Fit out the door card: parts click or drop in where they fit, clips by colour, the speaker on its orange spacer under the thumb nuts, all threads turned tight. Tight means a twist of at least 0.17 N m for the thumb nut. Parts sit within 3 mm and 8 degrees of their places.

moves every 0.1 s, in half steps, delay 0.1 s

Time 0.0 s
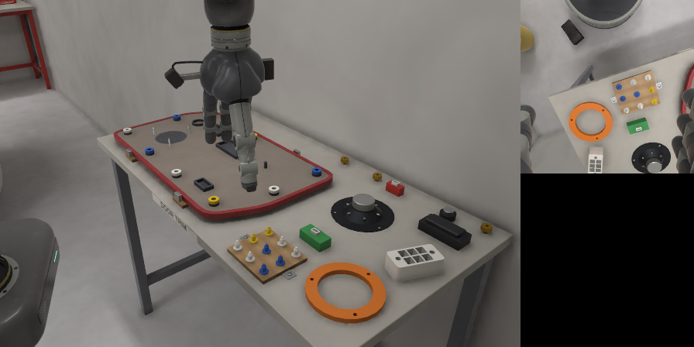C529 R485583418500600500475500597152t500408676i530590678m500590678r470590678e394496382

hold
B500500503
B500500512
B500500523
R499500502 B500500534
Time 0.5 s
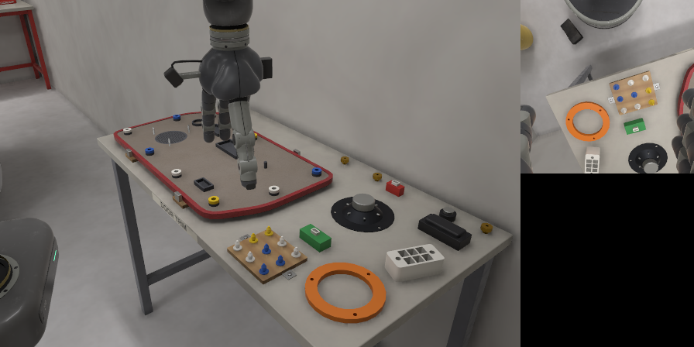C529 R483583421500600500473500596152t500408676i530590678m500590678r470590678e394496383

R499500502 B500500545
R499500502 B500500554
B500500561
B500500567
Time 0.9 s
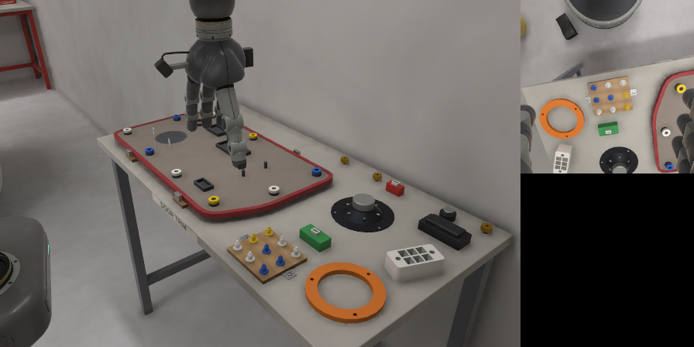C529 R475584438500600500459500591152t500408676i530590678m500590678r470590678e393496386

B500500571
R499500502 B500500574
B500500576
B500500576
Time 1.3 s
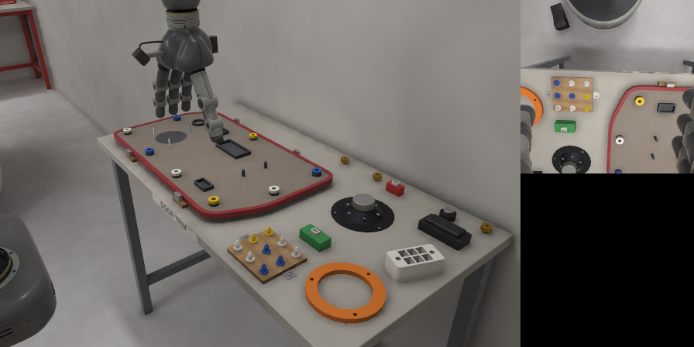C529 R458584461500600500439500580152t500408676i530590678m500590678r470590678e390496392

B500500573
B500500569
B500500563
B500500556
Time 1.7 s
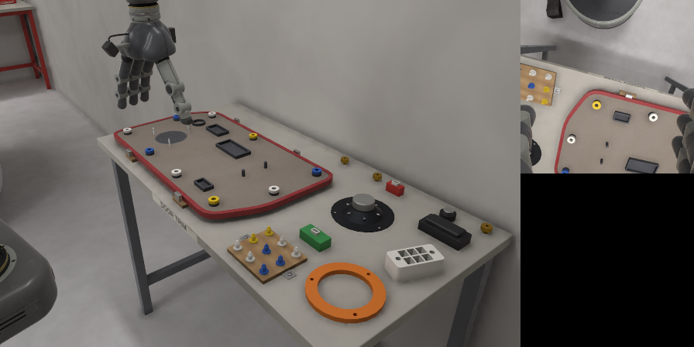C529 R437584479500600500423500564152t500408676i530590678m500590678r470590678e385496397

R501498498 B500500547
B500500537
R503500499 B500500527
B500500516
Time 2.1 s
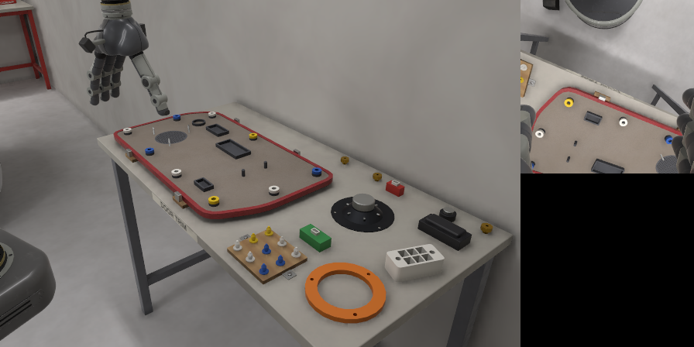C529 R422583488500600500415500553152t500408676i530590678m500590678r470590678e382496399

R503500499 B502500504
B511500488
B525499470
R505504503 B539498455
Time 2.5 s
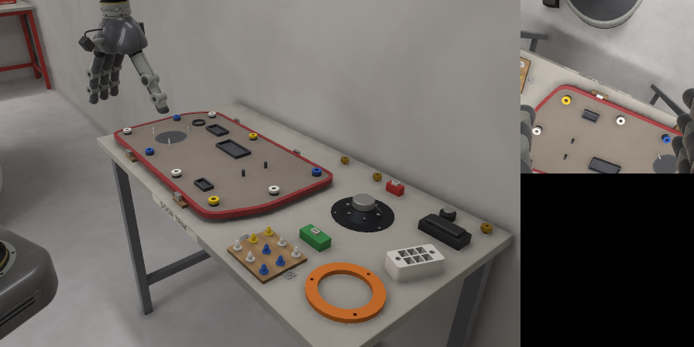C529 R424583489501600500416500554152t500408676i530590678m500590678r470590678e382496401

R508504502 B549498446
B553497442
B552497442
B545498450
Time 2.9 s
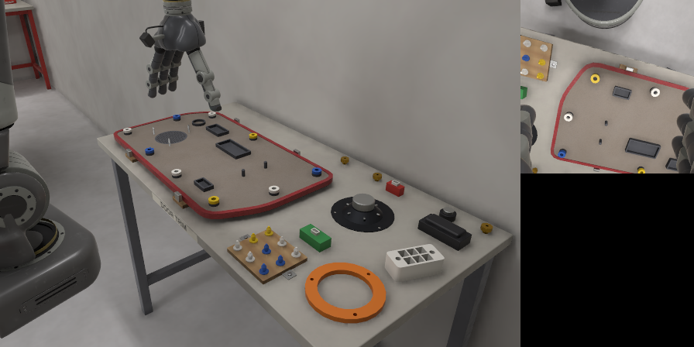C529 R457584496500600500426500568152t500408676i530590678m500590678r470590678e398496415

B534499463
B520499478
R494496499
B501500499
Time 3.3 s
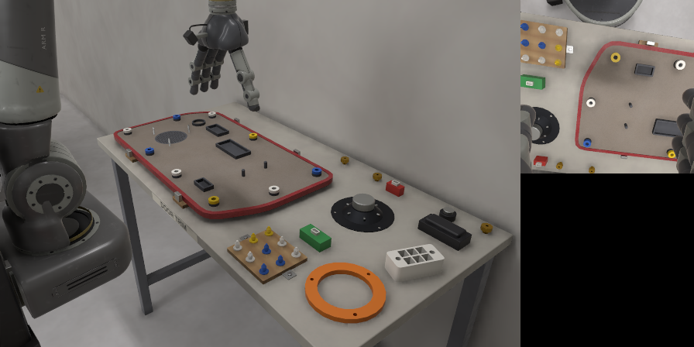C529 R476584497499600500433500574152t500408676i530590678m500590678r470590678e412496423

B501500499
R502502501 B502500497
B503500495
B504500494
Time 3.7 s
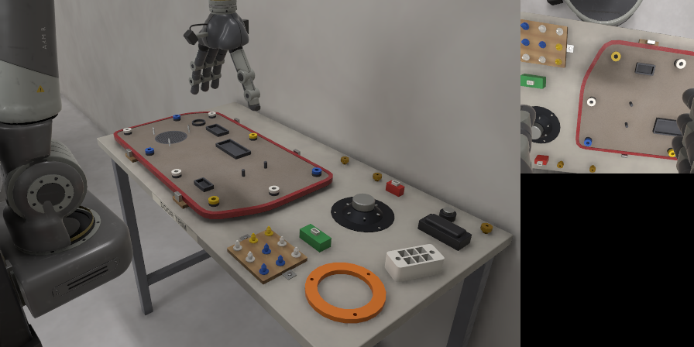C529 R476584497500600500433500575152t500408676i530590678m500590678r470590678e412496424

B505500494
B506500494
B507500493
B508500492
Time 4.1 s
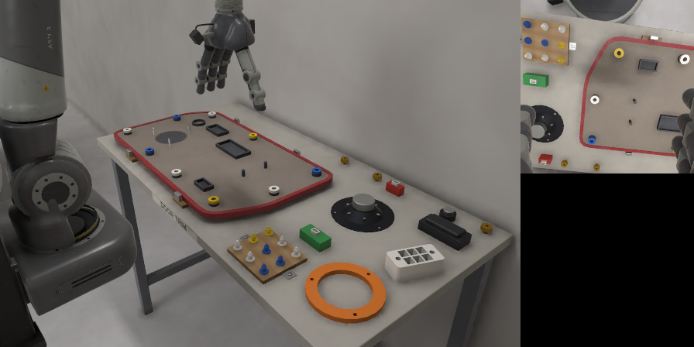C529 R480583497500600500435500576152t500408676i530590678m500590678r470590678e414496425

B508500491
B508500490
B509500490
B510500489
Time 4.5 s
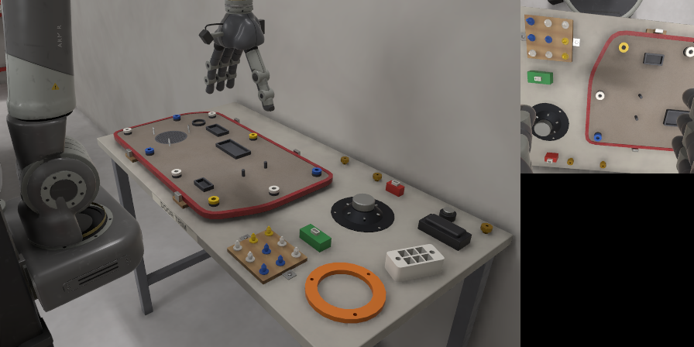C529 R485583497500600500437500578152t500408676i530590678m500590678r470590678e417496427

B510500489
B510500489
B510500489
B510500488
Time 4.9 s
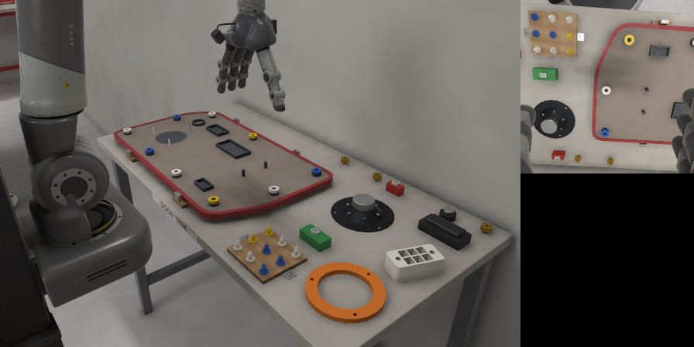C529 R492583496500600500440500580152t500408676i530590678m500590678r470590678e421496429

B510500488
B511500488
B511500488
B510500489
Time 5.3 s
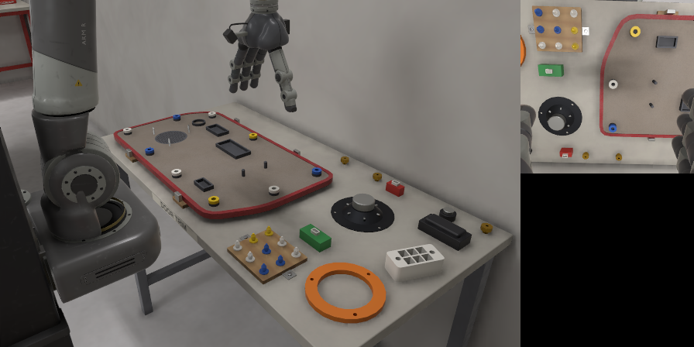C529 R499583496500600500443500582152t500408676i530590678m500590678r470590678e426496431

B509500489
B509500489
B509500490
B509500491
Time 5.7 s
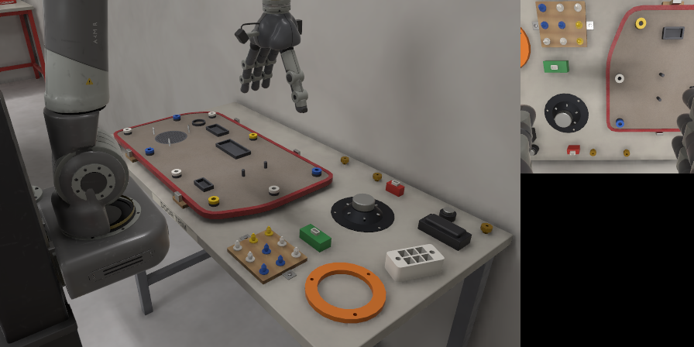C529 R505583495500600500446500584152t500408676i530590678m500590678r470590678e430496432

B508500491
B507500491
B507500492
B506500494
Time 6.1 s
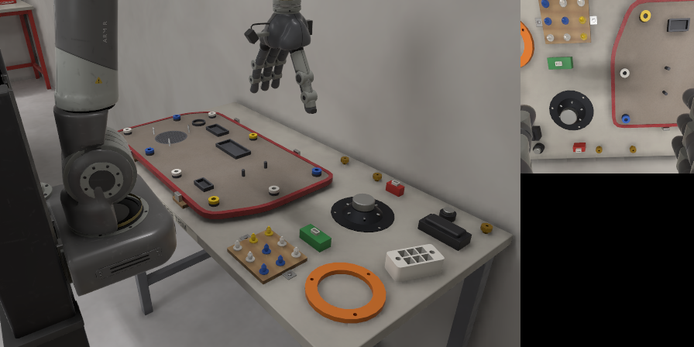C529 R510583494500600500448500585152t500408676i530590678m500590678r470590678e433496433

B505500495
B504500495
B504500496
B503500497
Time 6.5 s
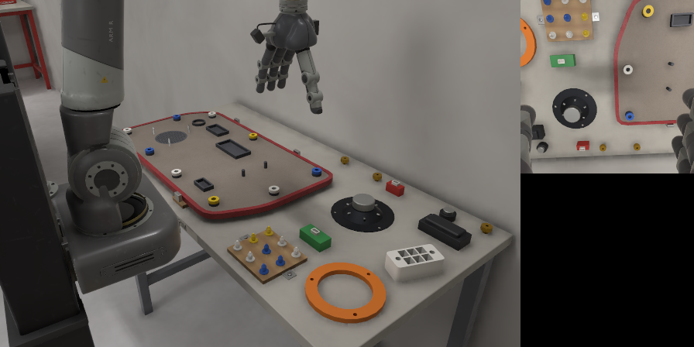C529 R513583493500600500449500586152t500408676i530590678m500590678r470590678e436496434

hold
hold
hold
hold
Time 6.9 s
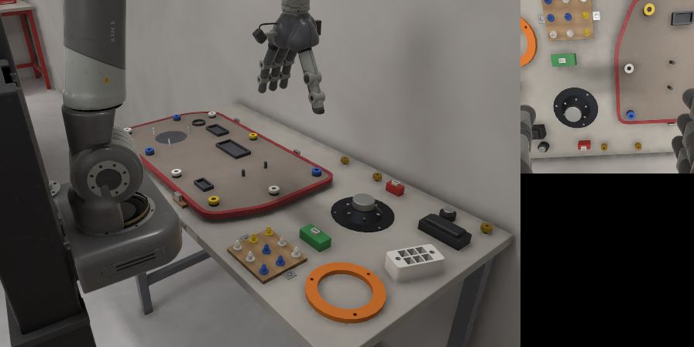C529 R514583493500600500450500586152t500408676i530590678m500590678r470590678e437496434

hold
hold
hold
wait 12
R502506497500506500500t500502500i500498500m500498500r500498500
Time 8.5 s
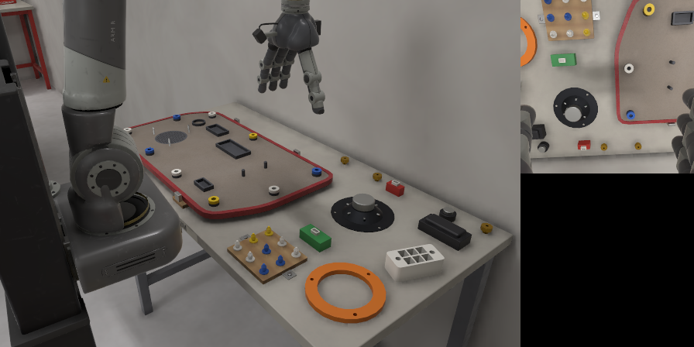C529 R514583493500600500450500586152t500408676i530590678m500590678r470590678e436496434

R503514490500512500500t500511500i500489500m500489500r500489500
R505522487500516500500t500512500i500488500m500488500r500488500
R505526482502518501500t500510499i500489499m500489499r500489499
R505528482502522501500t500508499i500490499m500490499r500490499
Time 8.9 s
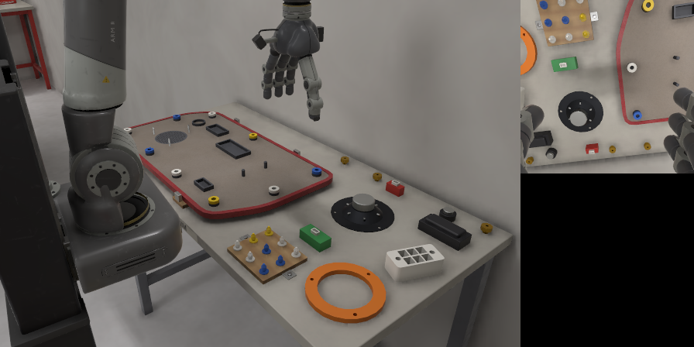C529 R515587491500600500459500591137t500418677i530579679m500579679r470579679e437496434

R505528482500522500500t500507500i500489500m500489500r500489500
R506528481500522500500t500506500i500488500m500488500r500488500
R506530481501524498500t500507500i500488500m500488500r500488500
R508530482503524499500t500507499i500488500m500488500r500488500
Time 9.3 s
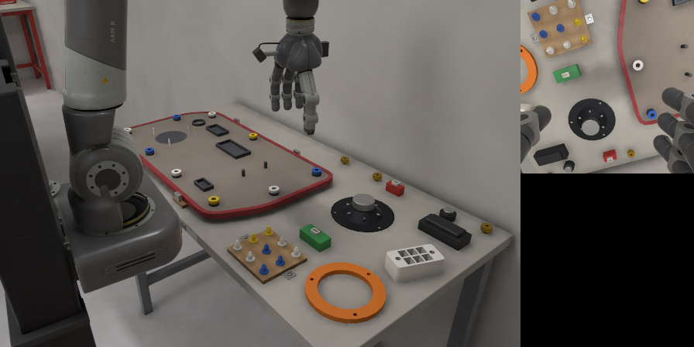C529 R516594487500600501475499597116t500426676i530566678m500566678r470566678e437497434

R507528483502522501500t500508499i500488500m500488500r500488500
R507528483500522500500t500509499i500488500m500488500r500488500
R505530482500522500500t500510500i500488500m500488500r500488500
R505528480501522498500t500511500i500488500m500488500r500488500
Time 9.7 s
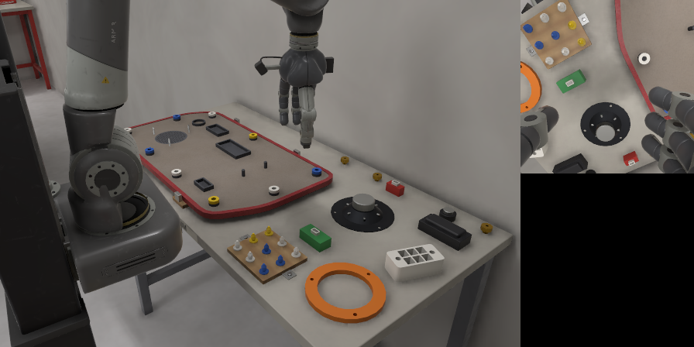C529 R518600483500600501493499600093t500435676i530551678m500551678r470551678e439497434

R506528481501522498500t500511500i500495500m500495500r500495500
R505528482502522501500t500511500i500495500m500495500r500495500
R507528483502524501500t500510500i500497500m500497500r500497500
R506530481501524498500t500512500
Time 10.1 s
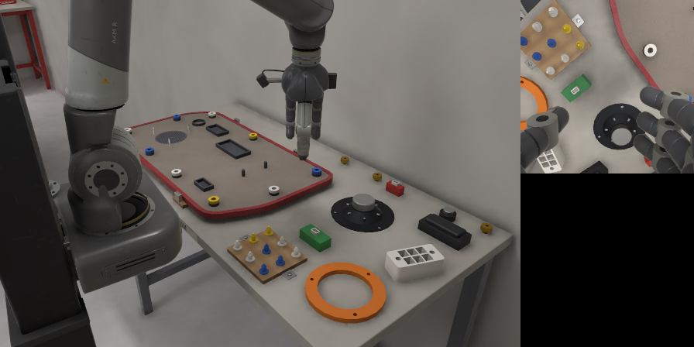C529 R519607479500600502511498599073t500447676i530543678m500543678r470543678e440497434

R506530481501522498500t500507500i500495500m500495500r500495500
R505528482500522500500t500502500i500499500m500499500r500499500
R507528483500522500500t500505500i500498500m500498500r500498500
R506528481501522498500t500503500i500501500m500501500r500501500
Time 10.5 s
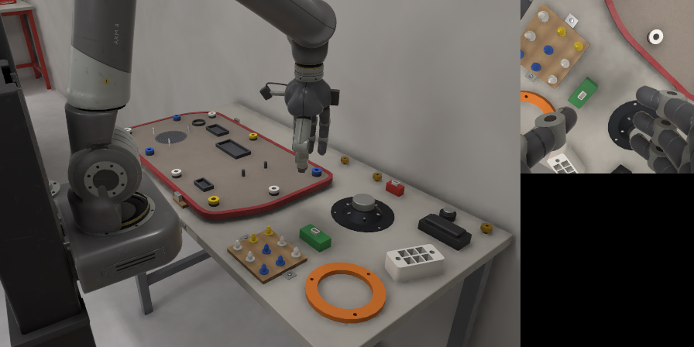C529 R520614475500600503529497596062t500454676i530539678m500539678r470539678e442497434

R505530480501524498500
R505530482500524500500
R507530483500522500500
R508530482501522498500
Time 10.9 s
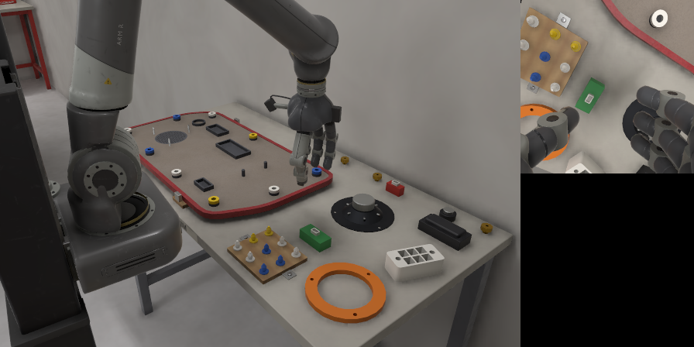C529 R522620471501600503546497589060t500457676i530540678m500540678r470540678e445498434

R506530481501522498500
R506530481501522498500
R505532482500524500500
R505532482500524500500
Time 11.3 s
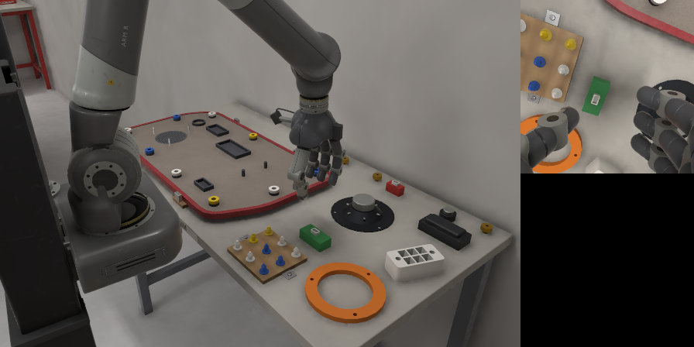C529 R523627467502600503561496579060t500457676i530540678m500540678r470540678e448499435

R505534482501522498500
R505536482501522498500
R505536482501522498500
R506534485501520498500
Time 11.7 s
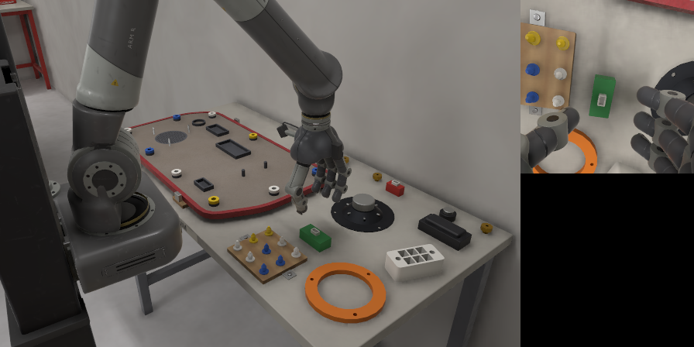C529 R525635463503600503574496567060t500457676i530540678m500540678r470540678e453500436

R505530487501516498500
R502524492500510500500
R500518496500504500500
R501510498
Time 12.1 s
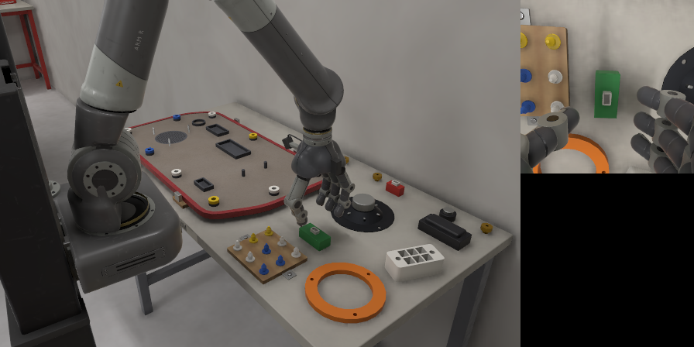C529 R526642460504600503581495559060t500457676i530540678m500540678r470540678e457502437

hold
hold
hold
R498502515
